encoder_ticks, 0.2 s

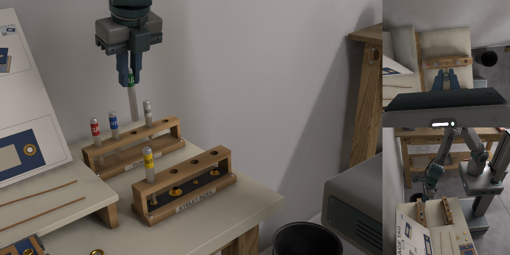R joints -14 35 42 91 -42 56 67, 517 371 192, 28 2 -96, 7 -100 0, 14. Torso joints 538. Camera -175 662 448, 76 -47 -45, -55 -83 -6
1886,2447,2522,3087,1571,2685,2809,14,538

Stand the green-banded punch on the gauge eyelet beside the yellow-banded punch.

1872,2392,2536,3169,1583,2665,2867,0,537
